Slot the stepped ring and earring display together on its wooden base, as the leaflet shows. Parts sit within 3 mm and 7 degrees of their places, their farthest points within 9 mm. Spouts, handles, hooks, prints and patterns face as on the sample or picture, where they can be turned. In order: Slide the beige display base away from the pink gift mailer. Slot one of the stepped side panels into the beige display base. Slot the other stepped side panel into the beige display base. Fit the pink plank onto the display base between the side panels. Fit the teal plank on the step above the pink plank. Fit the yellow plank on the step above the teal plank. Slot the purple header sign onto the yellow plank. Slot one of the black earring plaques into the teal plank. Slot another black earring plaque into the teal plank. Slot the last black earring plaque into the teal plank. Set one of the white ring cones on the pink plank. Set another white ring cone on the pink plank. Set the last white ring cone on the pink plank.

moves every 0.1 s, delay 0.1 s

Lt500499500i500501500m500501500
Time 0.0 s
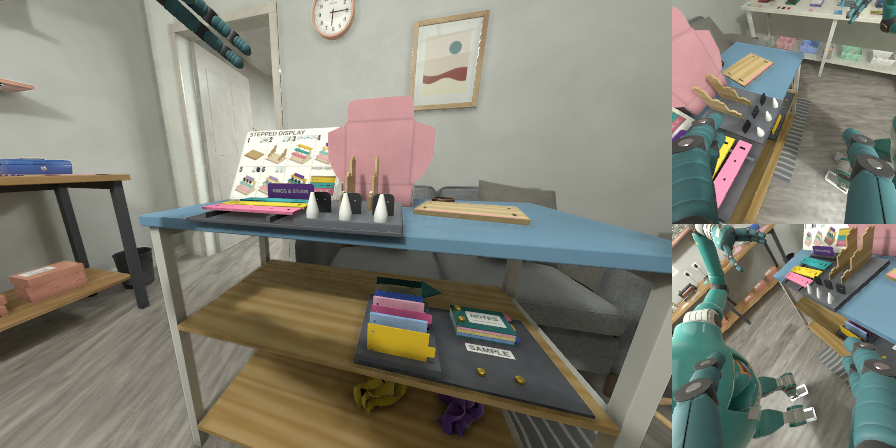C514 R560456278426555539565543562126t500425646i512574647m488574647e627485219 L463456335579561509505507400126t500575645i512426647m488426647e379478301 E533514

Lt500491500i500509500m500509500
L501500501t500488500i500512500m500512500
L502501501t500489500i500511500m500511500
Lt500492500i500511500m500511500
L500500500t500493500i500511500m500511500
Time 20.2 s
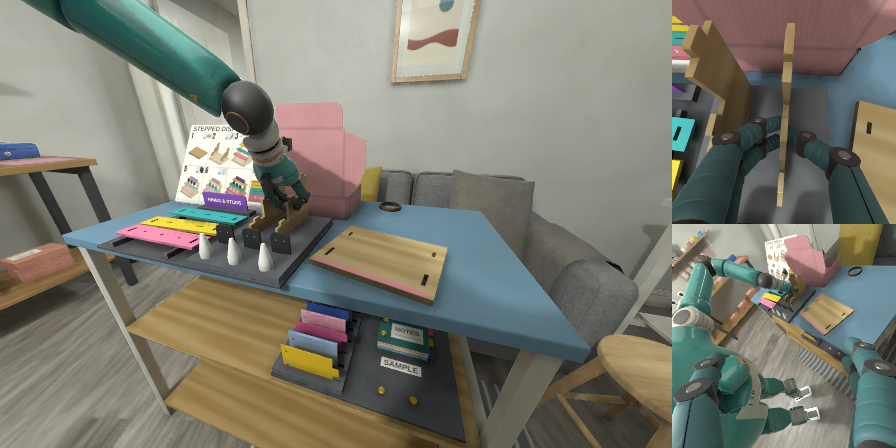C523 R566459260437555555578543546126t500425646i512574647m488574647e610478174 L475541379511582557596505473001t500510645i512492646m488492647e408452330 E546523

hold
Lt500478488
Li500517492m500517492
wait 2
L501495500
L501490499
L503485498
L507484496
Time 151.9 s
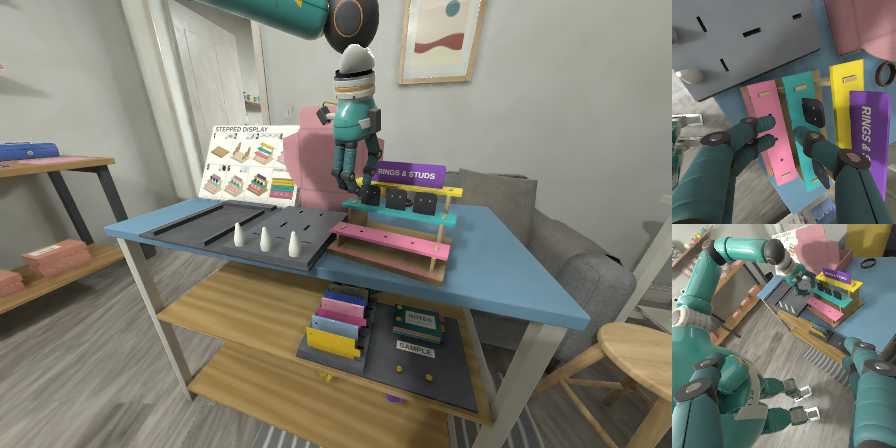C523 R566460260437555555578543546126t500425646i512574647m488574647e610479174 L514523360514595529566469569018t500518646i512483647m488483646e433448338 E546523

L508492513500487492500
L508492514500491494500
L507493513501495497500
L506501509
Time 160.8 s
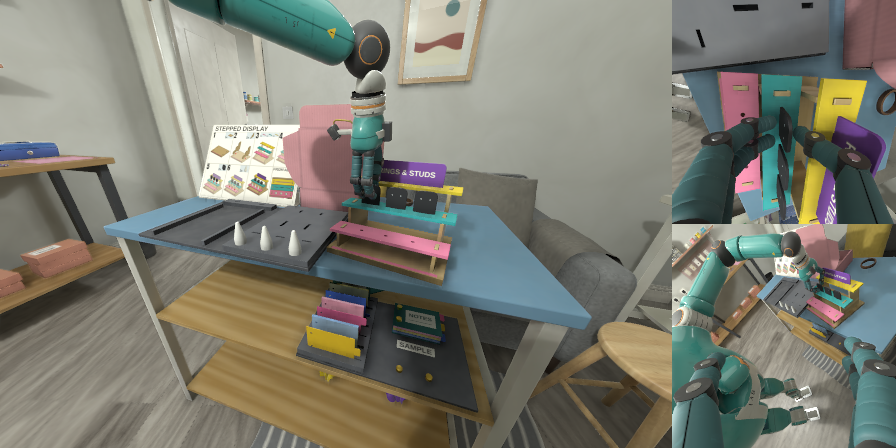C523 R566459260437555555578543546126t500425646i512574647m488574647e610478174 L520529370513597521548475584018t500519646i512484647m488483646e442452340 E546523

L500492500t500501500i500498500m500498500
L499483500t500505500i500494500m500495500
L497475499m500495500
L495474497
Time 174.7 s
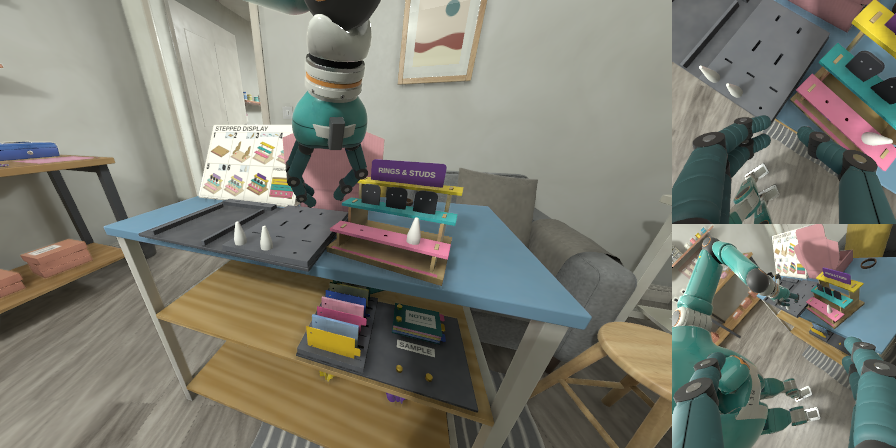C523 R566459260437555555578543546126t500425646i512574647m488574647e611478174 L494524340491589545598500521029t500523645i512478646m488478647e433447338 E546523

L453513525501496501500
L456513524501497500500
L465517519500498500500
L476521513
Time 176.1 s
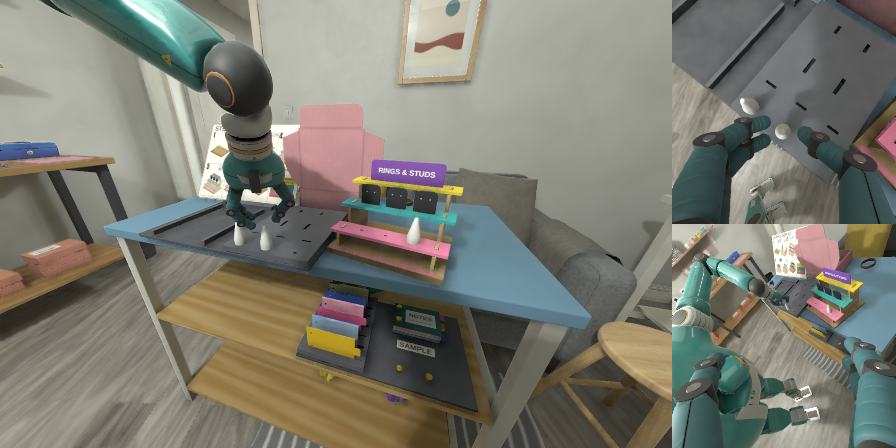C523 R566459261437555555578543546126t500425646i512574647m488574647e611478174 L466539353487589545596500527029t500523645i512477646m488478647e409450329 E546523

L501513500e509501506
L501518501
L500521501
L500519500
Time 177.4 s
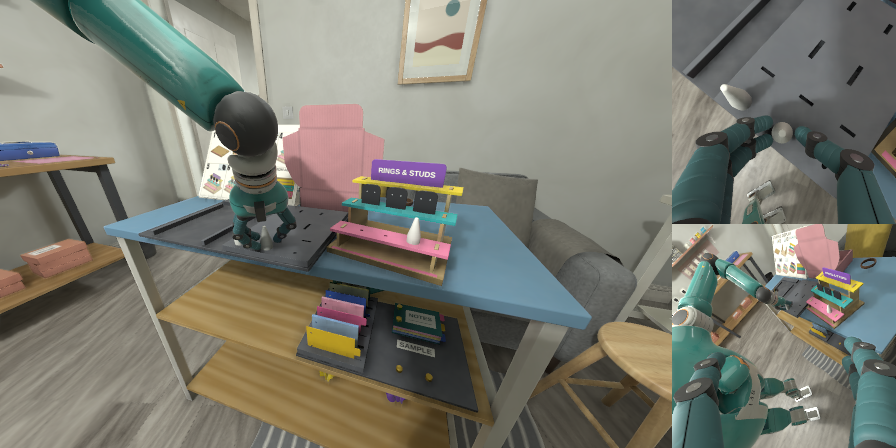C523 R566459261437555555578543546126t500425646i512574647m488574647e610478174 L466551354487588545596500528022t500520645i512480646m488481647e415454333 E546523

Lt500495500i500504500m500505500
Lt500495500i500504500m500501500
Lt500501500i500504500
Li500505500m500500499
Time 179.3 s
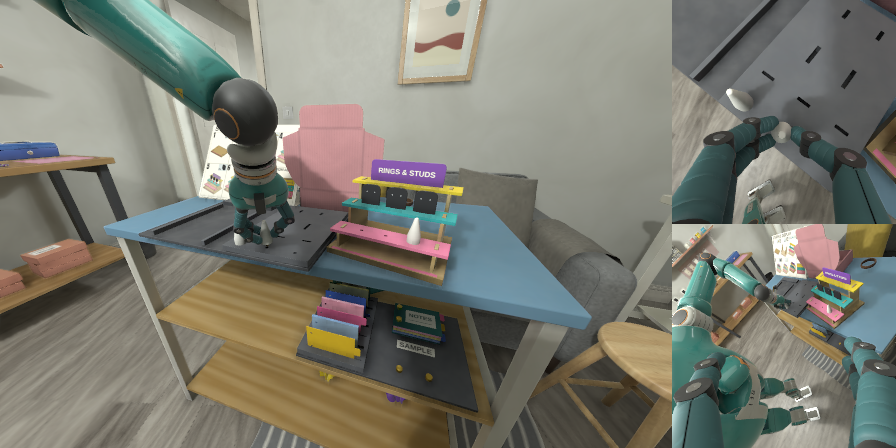C523 R566459261437555555578543546126t500425646i512574647m488574647e611478174 L467547354487588545596500528012t500514645i512486646m488484647e413452332 E546523

L532490500500503500500m500519492
L542492500500504501500t500478489i500516493m500520492
L550492499500505500500e543501514
L553493498500506500500
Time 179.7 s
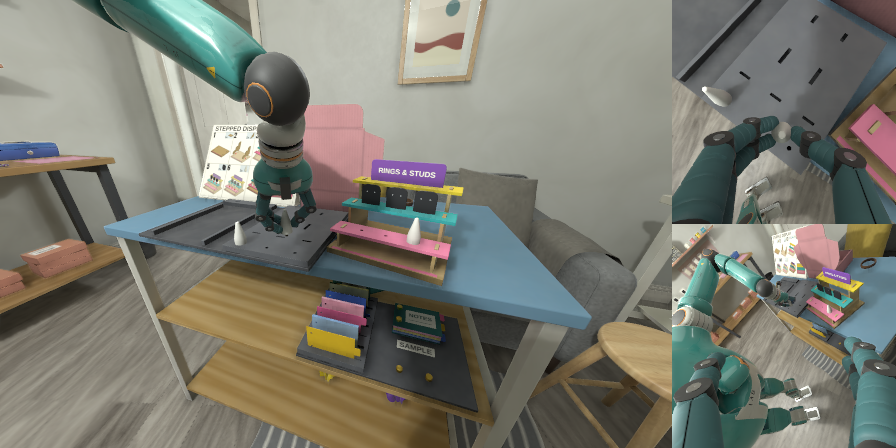C523 R566459261437555555578543546126t500425646i512574647m488574647e611478174 L480541353488588546597500524012t500514645i512486646m488484647e422452336 E546523

L553492499500506500500
L553492499500506500500
L553492499500506499500
L550493499500506499500
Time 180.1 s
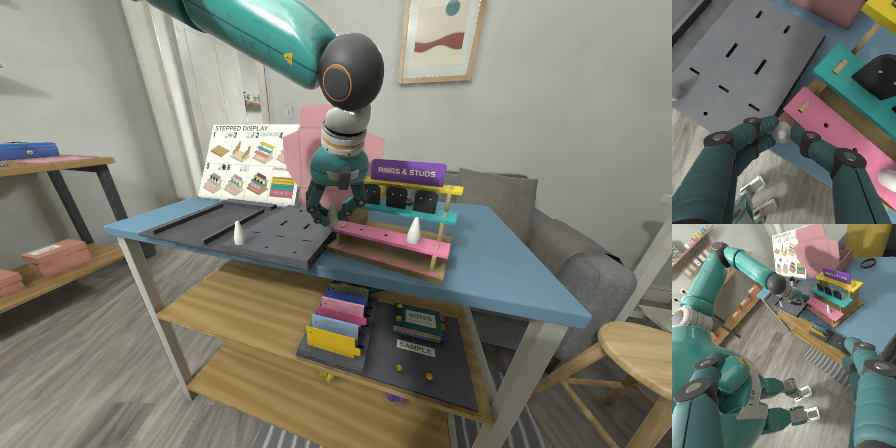C523 R566459261437555555578543546126t500425646i512574647m488574647e611478174 L500538353492588546599500517012t500514645i512486646m488484647e442453340 E546523

L545494499500505500500e538500498
L537495499500503500500
L527498499
L514506499
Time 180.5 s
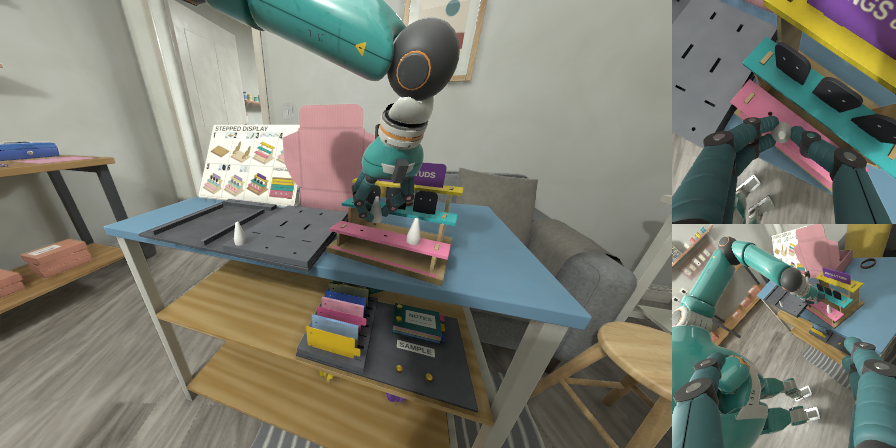C523 R566459260437555555578543546126t500425646i512574647m488574647e610478174 L521535352495588547600500509012t500514645i512486646m488484647e458454340 E546523

L505510500
L501508500
L500503500
hold
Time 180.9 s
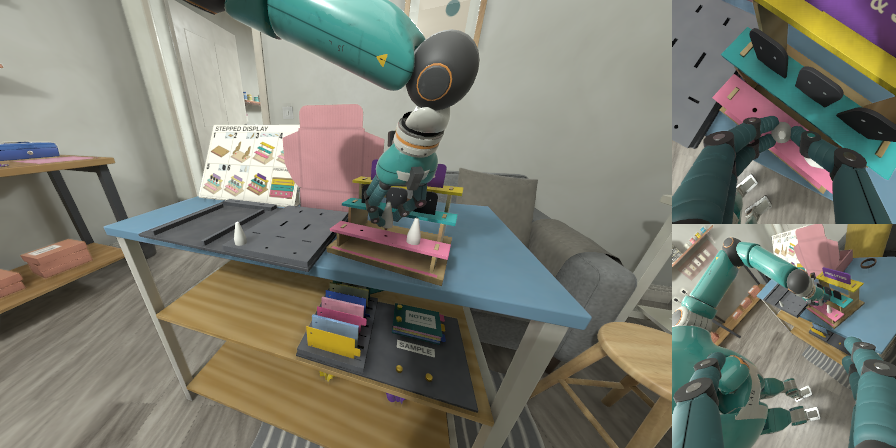C523 R566459261437555555578543546126t500425646i512574647m488574647e610478174 L527538352496588546600500509012t500514645i512486646m488484647e462456340 E546523

hold
hold
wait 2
L500504500498501499500
L501507501496501499500
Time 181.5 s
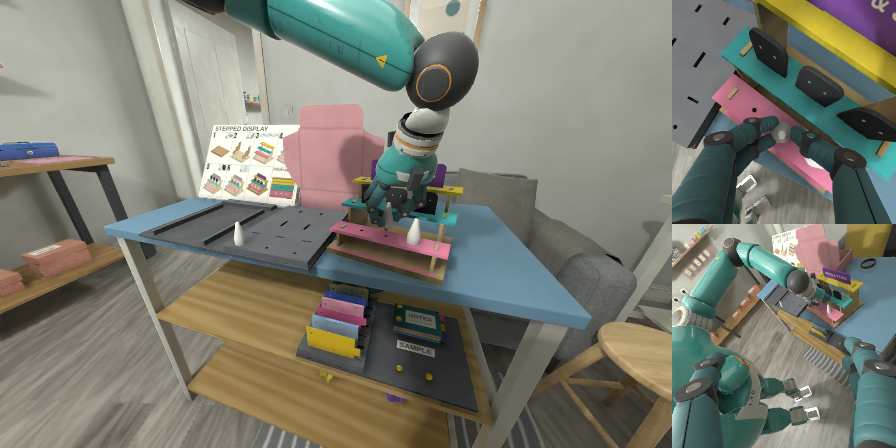C523 R566459260437555555578543546126t500425646i512574647m488574647e610478174 L527538352496588547600500509012t500514645i512486646m488484647e462456340 E546523

L501507501
L500506500
L500505499
L500505500
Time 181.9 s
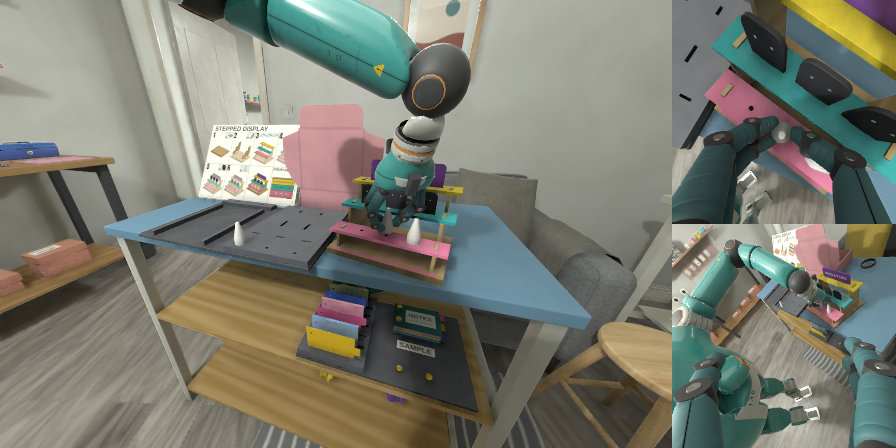C523 R566459261437555555578543546126t500425646i512574647m488574647e610478174 L527541352497590543600499508012t500514645i512486646m488484647e461457340 E546523

L500505500
L500506500
L500506500
L500506500
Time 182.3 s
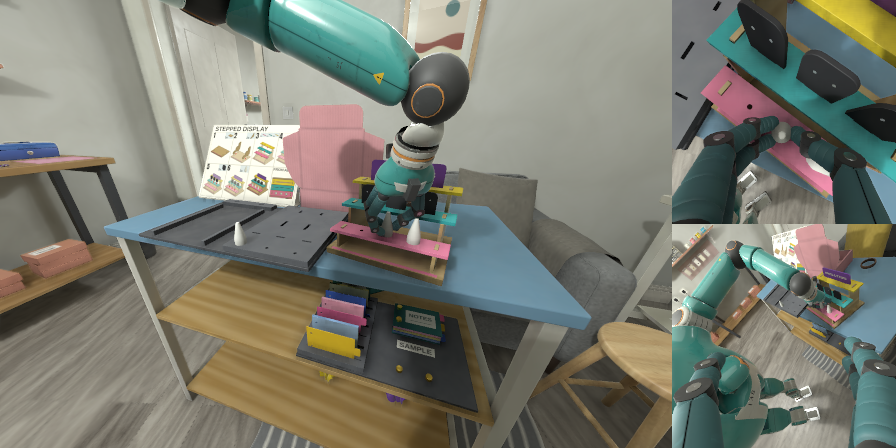C523 R566459260437555555578543546126t500425646i512574647m488574647e610478174 L527543352497590544600499508012t500514645i512486646m488484647e462459340 E546523

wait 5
L500500500
hold
hold
hold
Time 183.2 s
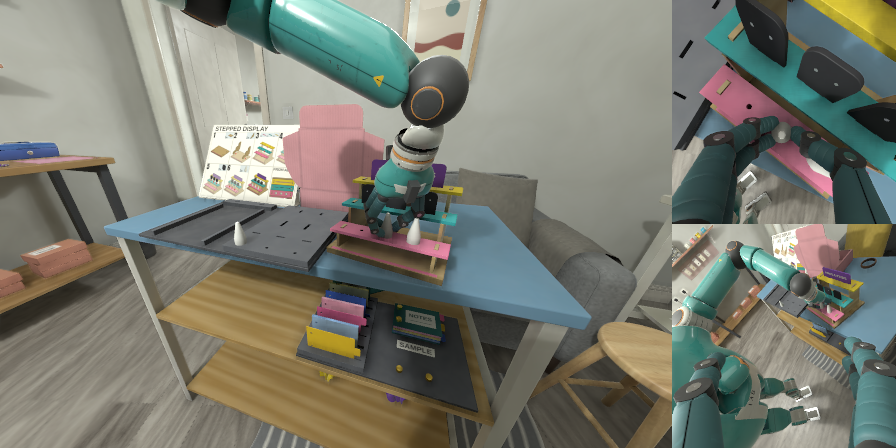C523 R566459261437555555578543546126t500425646i512574647m488574647e610478174 L527543352497590543600499508012t500514645i512486646m488484647e462459340 E546523

L500500500
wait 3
Lt500484493i500512495m500515494
Lt500495499i500503499m500504499
Lt500501500i500499500m500499500
Lt500502500i500498500m500498500
Li500498500m500498500
hold
Lt500501500
hold
hold
L500495500t500504500i500496500m500496500
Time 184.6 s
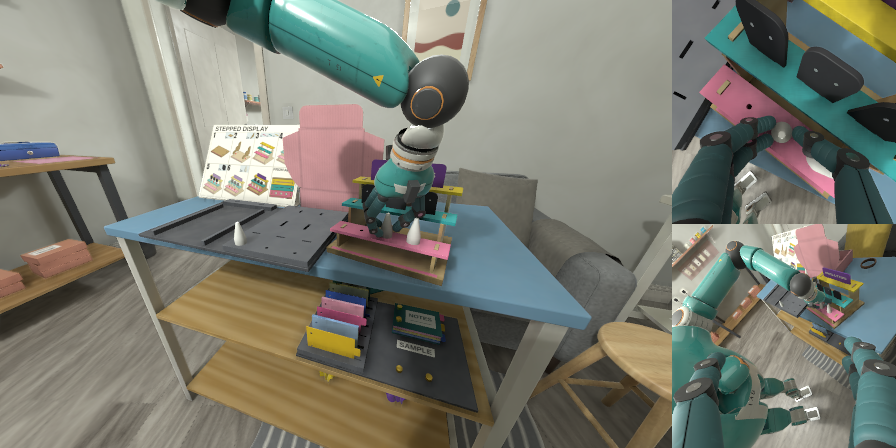C523 R566459260437555555578543546126t500425646i512574647m488574647e610478174 L527543352497590543600499508019t500518646i512483646m488481647e462459340 E546523

L500487500t500505500i500495500
L499475501t500505500
L496467501500499500500i500497500m500499499
L489466501500498500500
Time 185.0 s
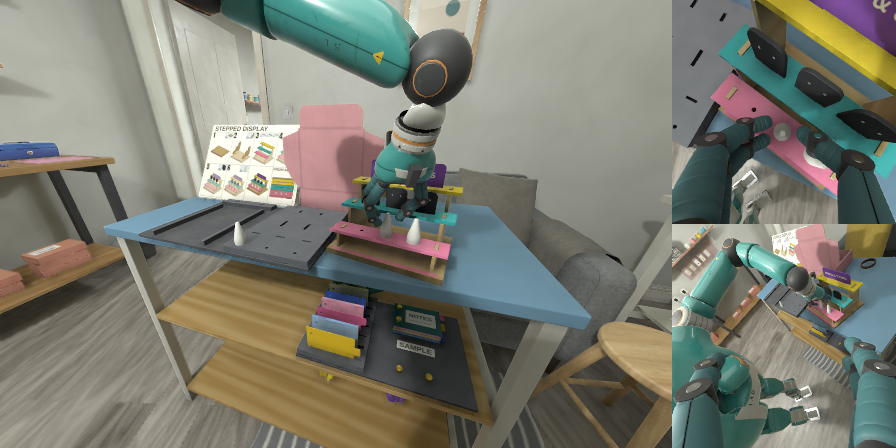C523 R566459260437555555578543546126t500425646i512574647m488574647e610478174 L527537352497590544600499508027t500522646i512479646m488477647e460456340 E546523

L481471501500498501500
L471481502500497500500
L463491503500497500500
L455500504501496501500
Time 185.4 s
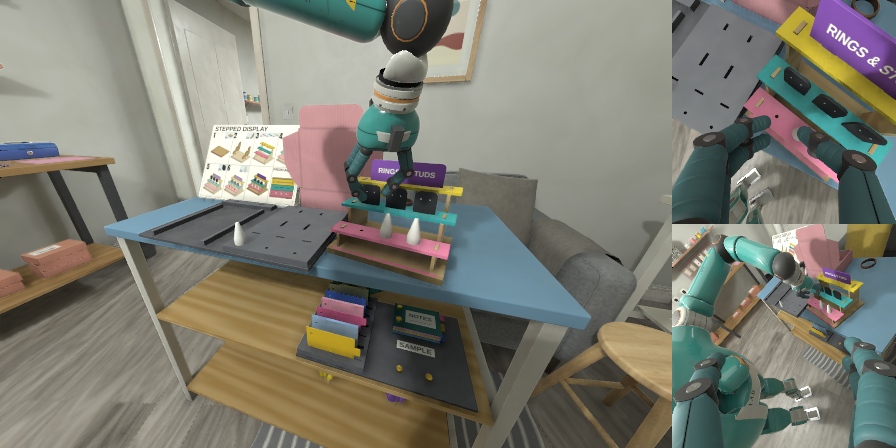C523 R566459260437555555578543546126t500425646i512574647m488574647e610478174 L517525353496590544599499512028t500523646i512478646m488478646e451450340 E546523

L450507505501496501500
L449510505500496501500e457496493
L449510504500496500500
L449510504501496500500
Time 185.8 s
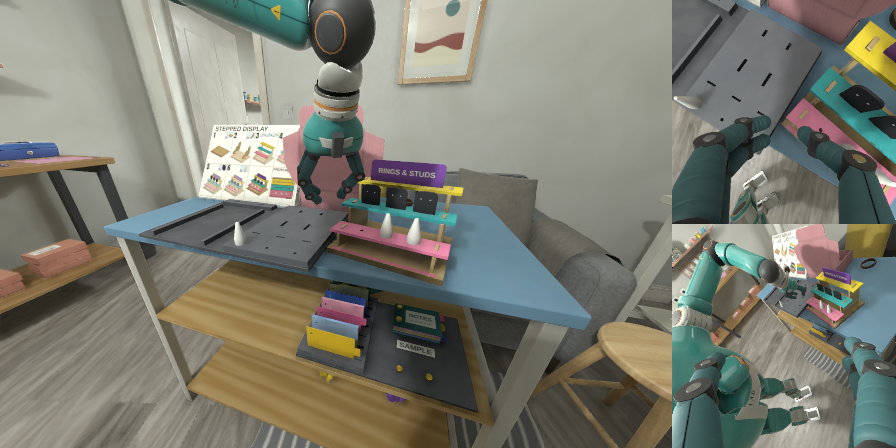C523 R566459260437555555578543546126t500425646i512574647m488574647e610478174 L495528355492589544598500517029t500523646i512478646m488478646e433449338 E546523

L448511504501496501500
L449510504501496501500
L449510504500496500500
L450510504500496500500
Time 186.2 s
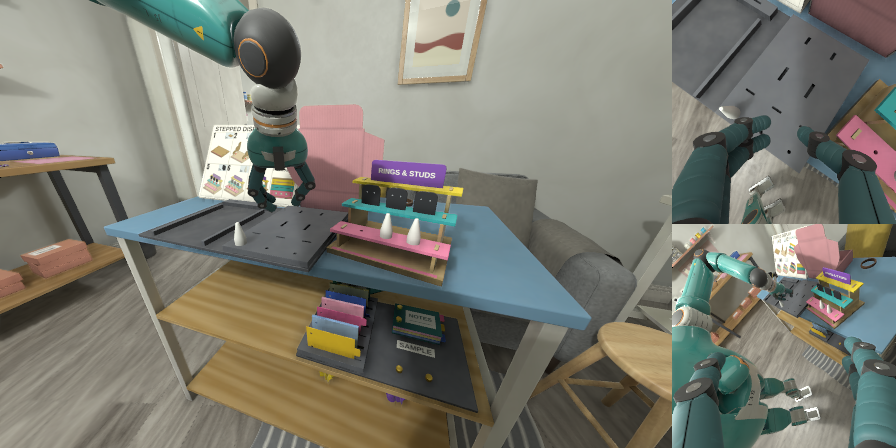C523 R566460260437555555578543546126t500425646i512574647m488574647e610478174 L476532357490589545597500522029t500523646i512478646m488478646e414448332 E546523

L453510504501496501500
L461508504
L470507503500499500500
L482509501
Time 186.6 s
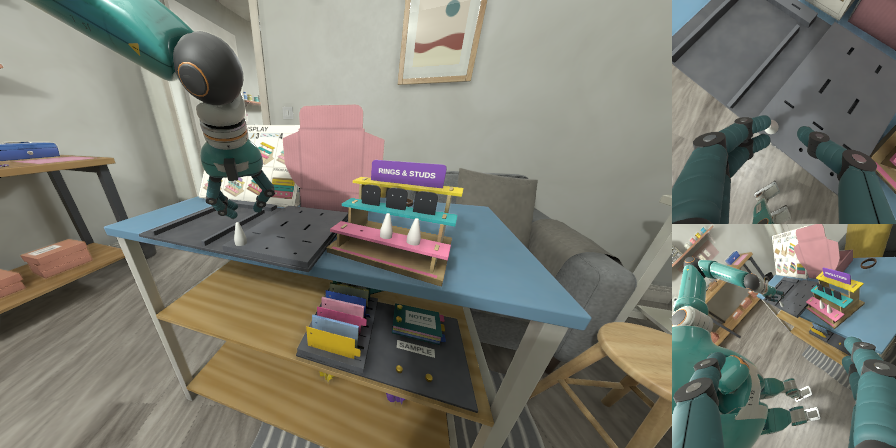C523 R566460260437555555578543546126t500425646i512574647m488574647e610478174 L454536359487588545596500527029t500523646i512478646m488477646e399447322 E546523

L492512500
L498508501
hold
L500500500
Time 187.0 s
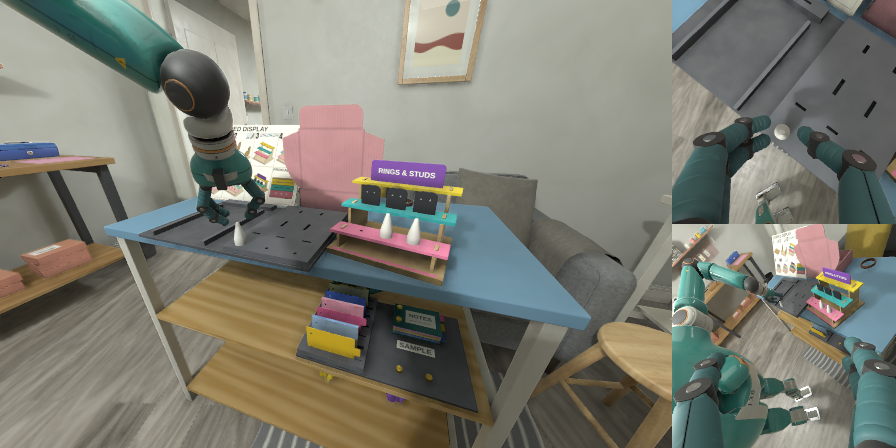C523 R566460261437555555578543546126t500425646i512574647m488574647e610478174 L451540359487588545596500528029t500523646i512478646m488477646e397447320 E546523

hold
hold
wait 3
L500506500
L500512500
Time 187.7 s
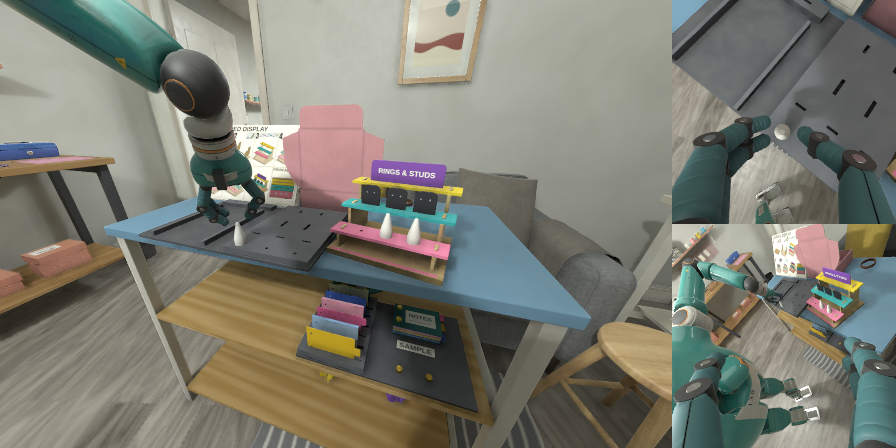C523 R566460260437555555578543546126t500425646i512574647m488574647e610478174 L451540359487588545596500528029t500523646i512478646m488477646e397447320 E546523

L500518500
L500521500
L500520500
L500515500
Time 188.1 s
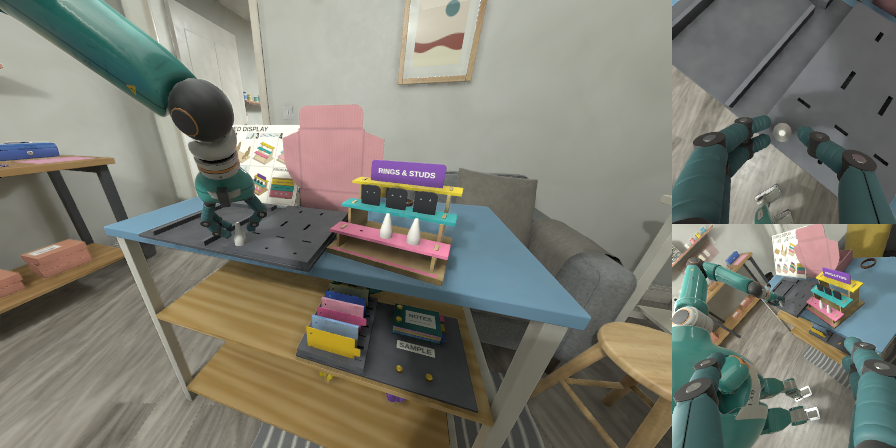C523 R566460260437555555578543546126t500425646i512574647m488574647e610478174 L451548359487588545596500528029t500523646i512478646m488477646e400449323 E546523

L500508500
hold
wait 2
Lt500495500i500504500m500504500
hold
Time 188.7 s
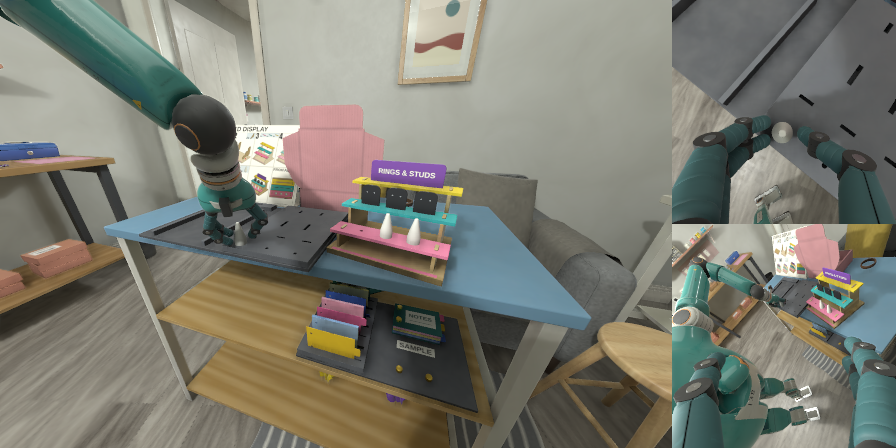C523 R566460260437555555578543546126t500425646i512574647m488574647e610478174 L451551359487588545596500528029t500523646i512478646m488477646e402451325 E546523

Lt500495500i500504500m500504500
Lt500495500i500504500m500504500
Lt500495500i500504500m500504500
Lt500495500i500504500m500504500
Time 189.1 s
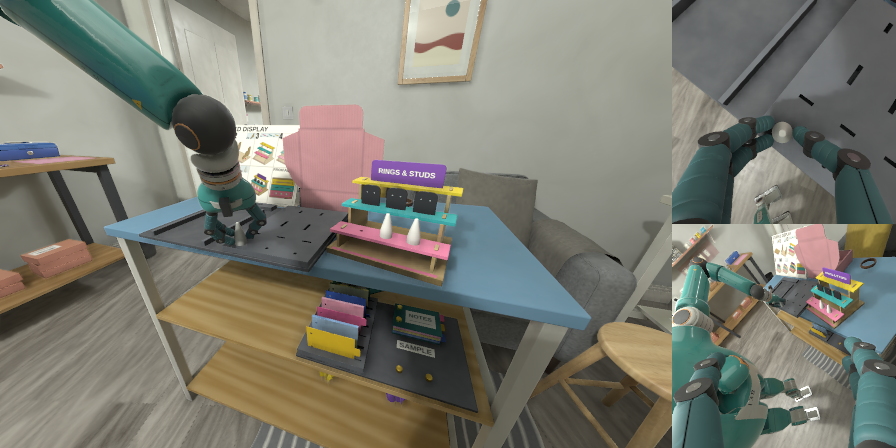C523 R566460260437555555578543546126t500425646i512574647m488574647e610478174 L451551359487588545596500528019t500518646i512482646m488482646e402450325 E546523

Lt500500499i500504500m500499500
Lt500495498i500503499m500504499
Lt500486493i500509496m500511496
Lt500478490i500514494m500517494
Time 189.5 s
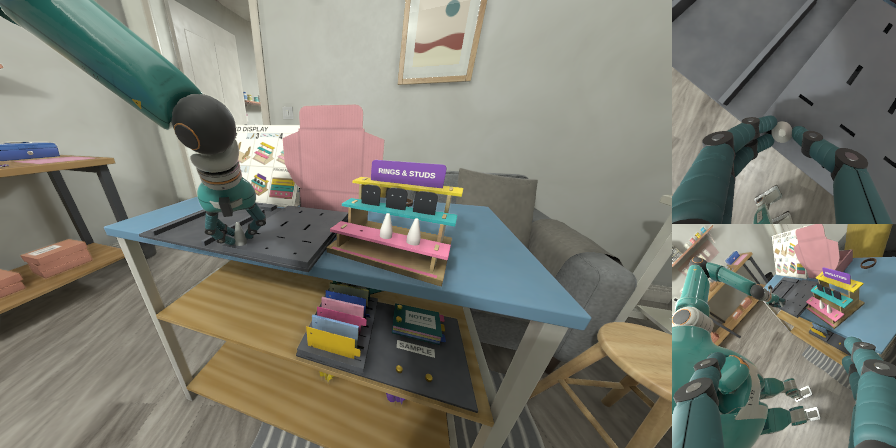C523 R566460260437555555578543546126t500425646i512574647m488574647e610478174 L451551359487588545596500528017t500517646i512484647m488482647e402450325 E546523

Lt500483492i500511495m500513495
Lt500484493i500511496
hold
hold
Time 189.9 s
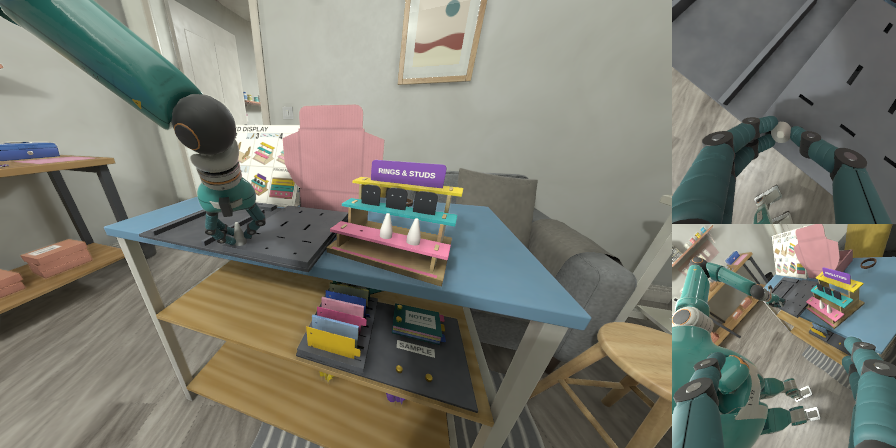C523 R566460260437555555578543546126t500425646i512574647m488574647e610478174 L451551359487588545596500528013t500514645i512485646m488483646e402450325 E546523

L500495500
L501489500
L505483500
L511481500
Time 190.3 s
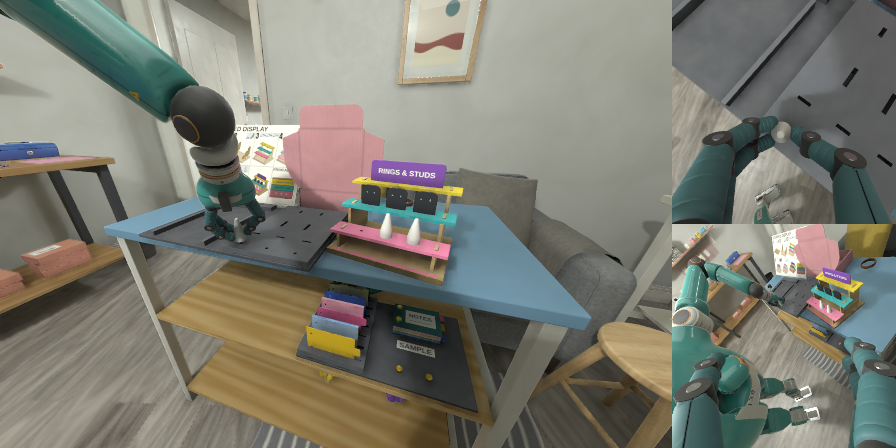C523 R566460260437555555578543546126t500425646i512574647m488574647e610478174 L451548359487588545596500528013t500514645i512485646m488483646e401450324 E546523

L524484500500501500500
L536490500500503501500
L546493501500504501500m500514494e533504521
L552493500500505500500e540503523
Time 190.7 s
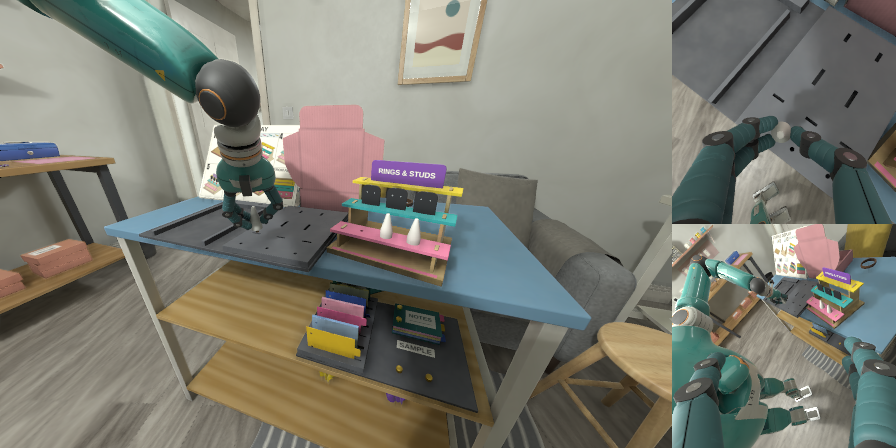C523 R566460260437555555578543546126t500425646i512574647m488574647e610478174 L463542359488588545597500525013t500514645i512485646m488483646e405450327 E546523

L555492500500505500500e543502521
L555494500500506500500t500483493i500512495e545503518
L556491501500506499500e545501514
L554493499500505500500t500482492i500513495m500515494e545503512
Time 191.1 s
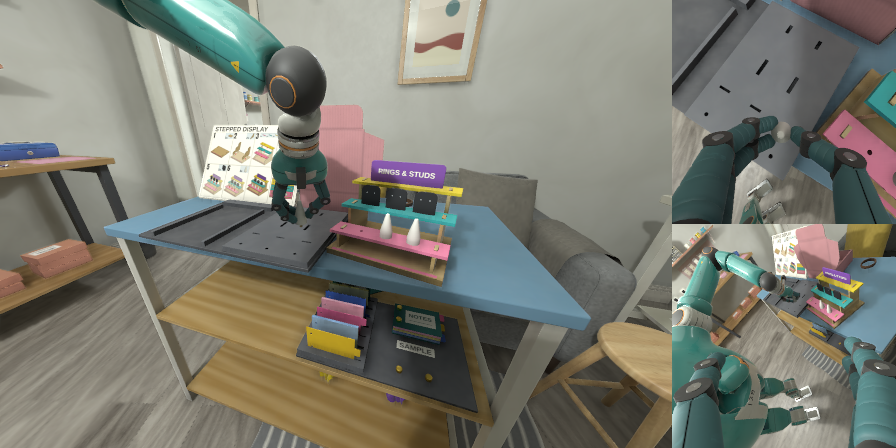C523 R566460260437555555578543546126t500425646i512574647m488574647e610479174 L487538359492588546599500517013t500514645i512486646m488483646e423452336 E546523

L552494499500505500500
L550491501500505499500
L540495500t500481491i500514494m500516494
L529499499500502500500
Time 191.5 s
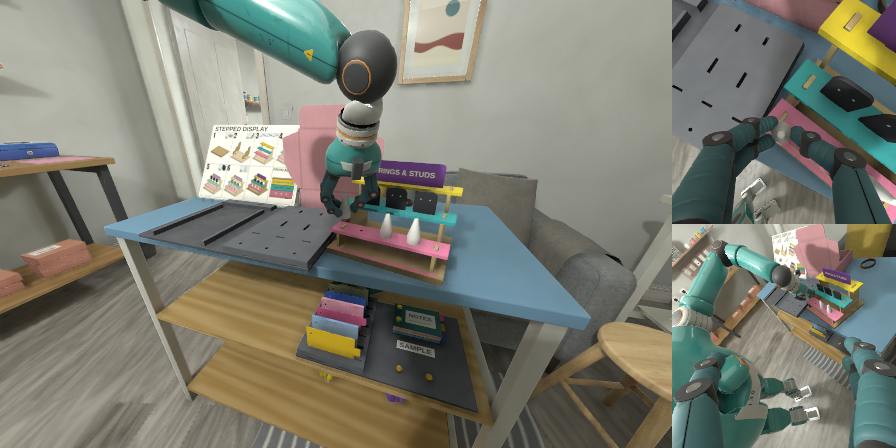C523 R566459260437555555578543546126t500425646i512574647m488574647e610478174 L507535359495589546599500510013t500514645i512486646m488483646e442452340 E546523

L517505500
L507510500
L501508500
hold
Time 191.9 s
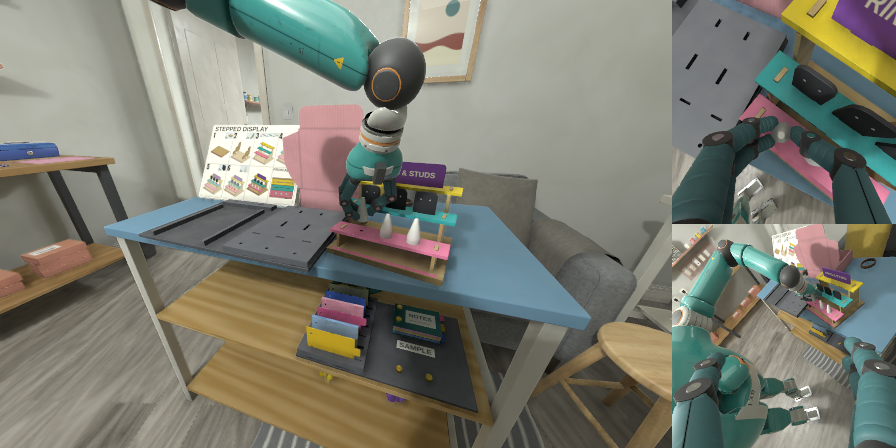C523 R566460260437555555578543546126t500425646i512574647m488574647e610478174 L515537358496589546600500509012t500514645i512486646m488483646e450455341 E546523

hold
hold
Lt500480490i500515494m500517493
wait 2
L500502501499500499500
L501503501497500499500
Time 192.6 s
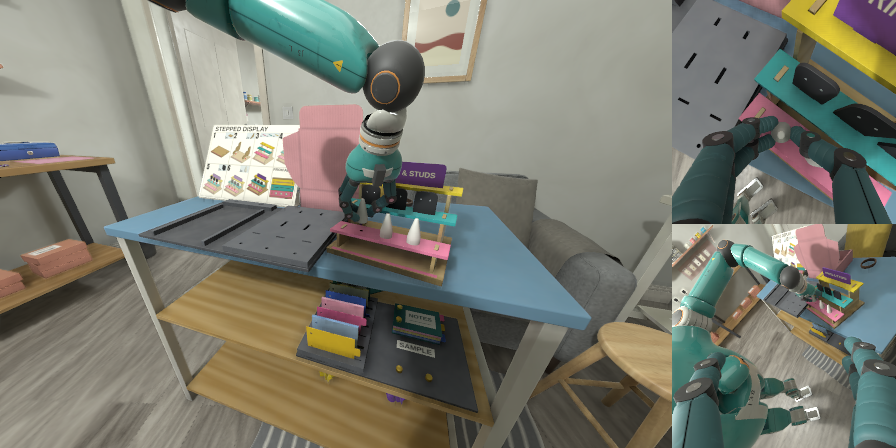C523 R566460260437555555578543546126t500425646i512574647m488574647e610478174 L515538358496589546600500509012t500514645i512486646m488483646e450455341 E546523

L501504501497500500500
L500505501497500500500
L500506500
L500505500
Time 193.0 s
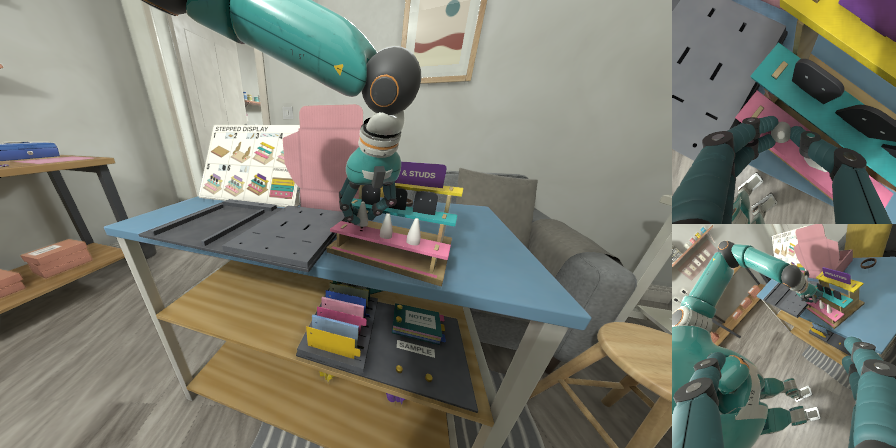C523 R566460260437555555578543546126t500425646i512574647m488574647e610478174 L516540359497591542600500509012t500514645i512486646m488483646e450456341 E546523

L500505500
L500505500
L500505500
L500506500t500479490m500518492
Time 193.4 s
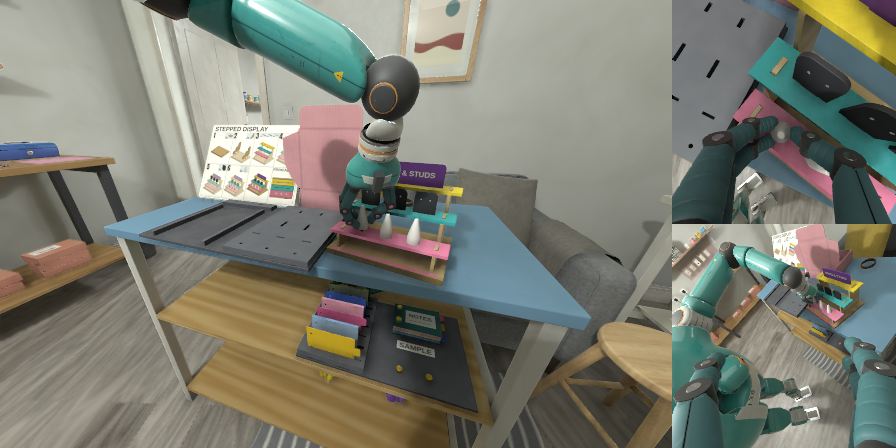C523 R566460260437555555578543546126t500425646i512574647m488574647e610478174 L516542359497591542600500509012t500514645i512486646m488483646e450457341 E546523

L500507500i500516493
L500507500
hold
L500504500
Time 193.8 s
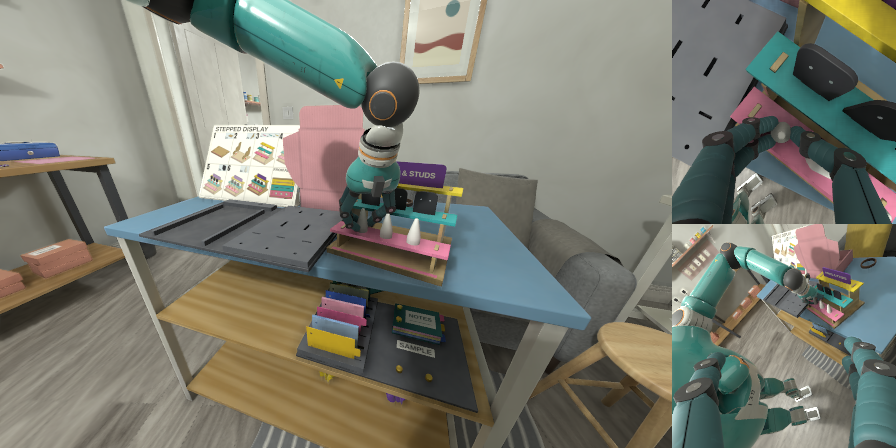C523 R566460261437555555578543546126t500425646i512574647m488574647e610478174 L516543359497591542600500509012t500514645i512486646m488484646e451458341 E546523

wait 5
L500500500
hold
hold
hold
L500500500
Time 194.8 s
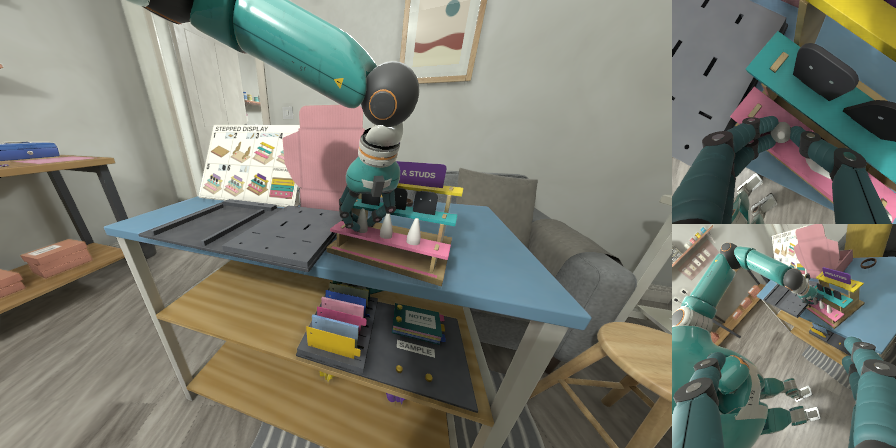C523 R566460260437555555578543546126t500425646i512574647m488574647e610478174 L516543359497591542600500509012t500514645i512486646m488484646e450458341 E546523

hold
hold
hold
Lt500485494i500511496m500513496
Lt500496498i500503499m500504499
Lt500501500i500499500m500499500
Lt500502500i500498500m500498500
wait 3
Lm500501499
hold
hold
L500496500t500506500i500496500m500496500
L500491500t500508500i500493500m500493500
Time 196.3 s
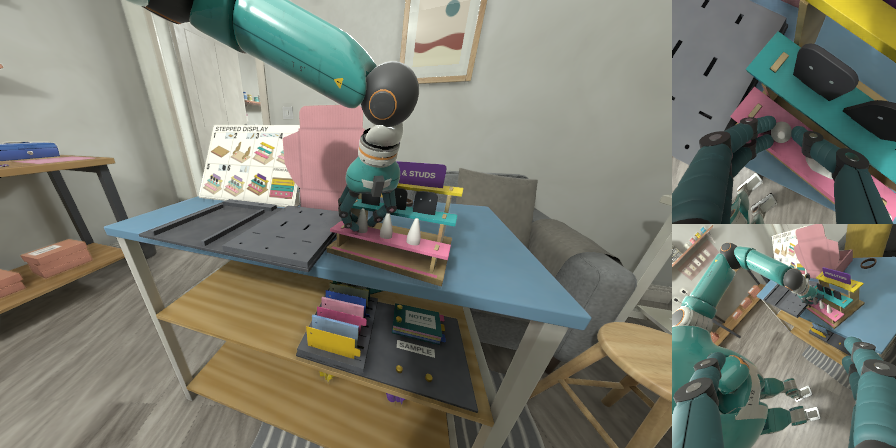C523 R566460260437555555578543546126t500425646i512574647m488574647e610478174 L516543359497591542600500509017t500517645i512483646m488481646e450458341 E546523

L500486500i500494500m500494501
L500482500t500503500m500499501
L500474500
L499467498
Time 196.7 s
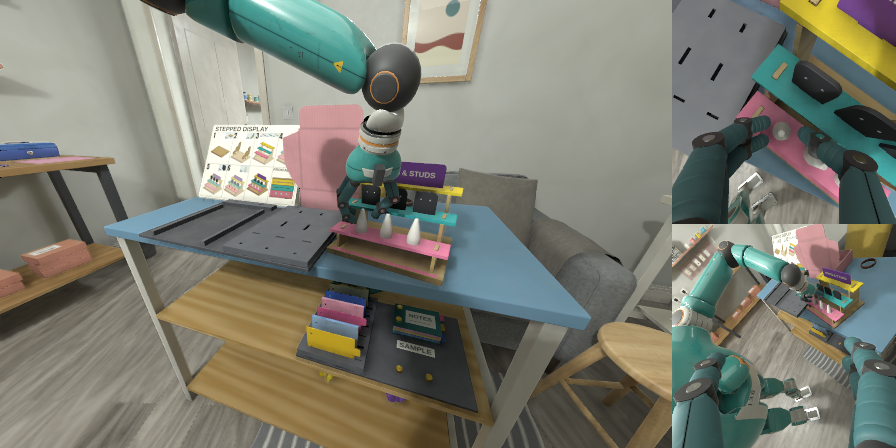C523 R566460260437555555578543546126t500425646i512574647m488574647e610478174 L516538359497591542600500509031t500524645i512477646m488475646e449455341 E546523

L494465492i500500501
L488468486
L482473479
L480478475
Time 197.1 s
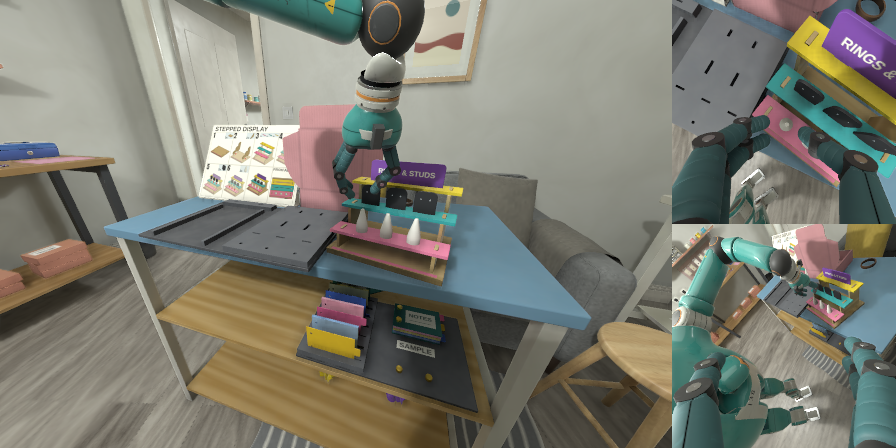C523 R566460260437555555578543546126t500425646i512574647m488574647e610478174 L513523355497591542600499508030t500524645i512477647m488477647e443449339 E546523

L483484479
L488489485e490490496
L494494492
hold
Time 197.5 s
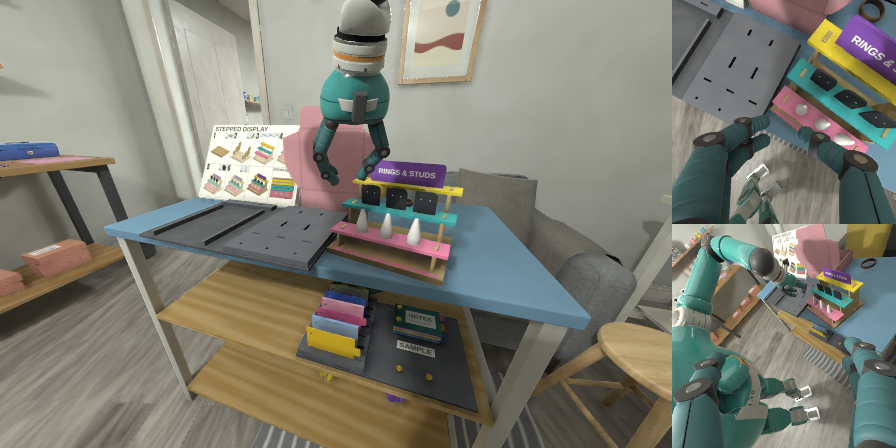C523 R566460260437555555578543546126t500425646i512574647m488574647e610478174 L506516346497591542600499508030t500524645i512477647m488477647e437445338 E546523

hold
hold
Lt500504500i500496500m500496500
Lt500509500i500491500m500491500
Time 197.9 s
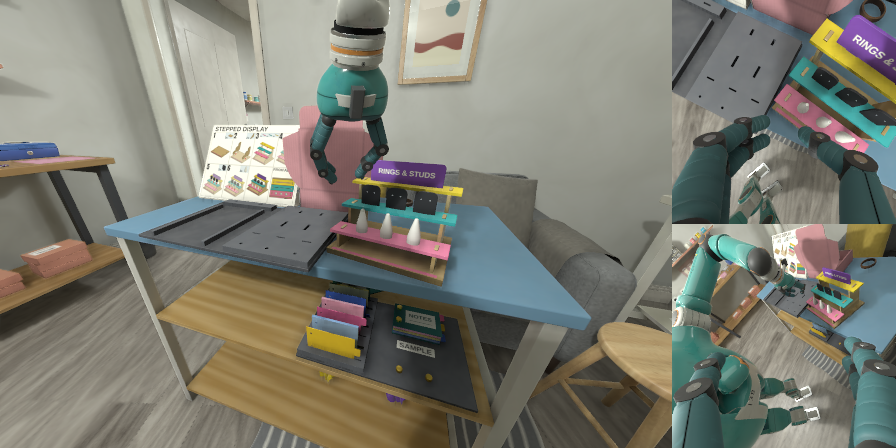C523 R566460261437555555578543546126t500425646i512574647m488574647e610478174 L505515346497591542600500509030t500524645i512477647m488477647e436444337 E546523

hold
hold
hold
hold
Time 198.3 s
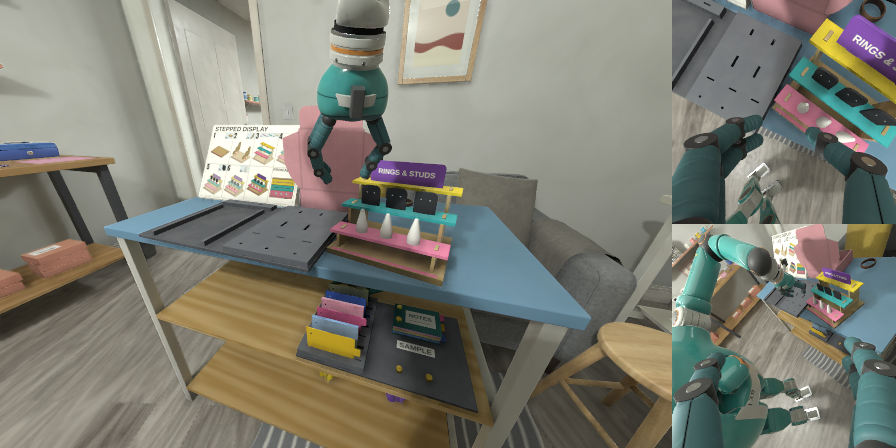C523 R566460260437555555578543546126t500425646i512574647m488574647e610478174 L505515346497591542600500509047t500533645i512468647m488469647e436444337 E546523

hold
hold
hold
hold
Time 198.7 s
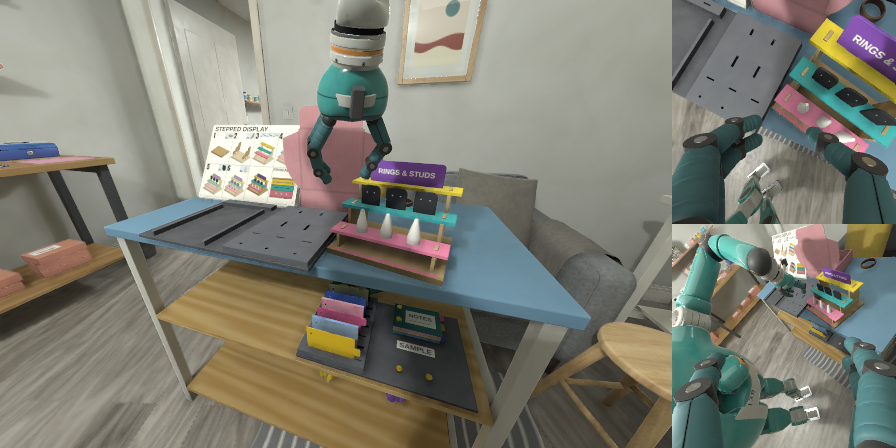C523 R566460260437555555578543546126t500425646i512574647m488574647e610478174 L505515346497591542600500509048t500533645i512468647m488468647e436444337 E546523

hold
hold
hold
hold
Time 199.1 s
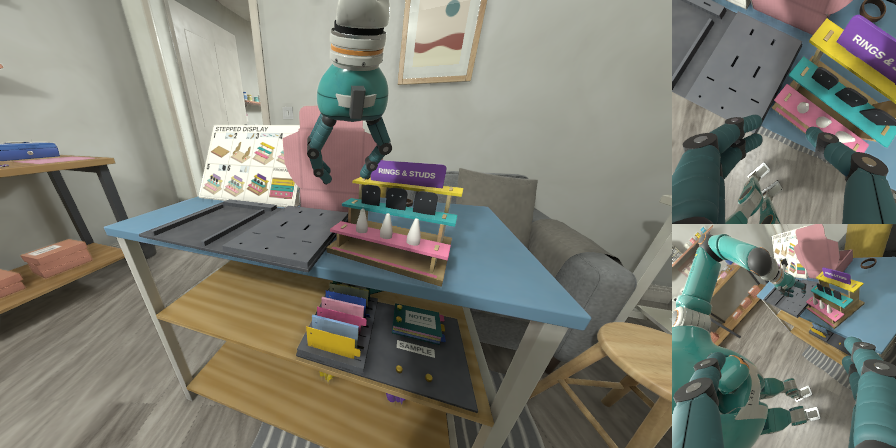C523 R566460260437555555578543546126t500425646i512574647m488574647e610478174 L505515346497591542600500509048t500533645i512468647m488468647e436444337 E546523

done
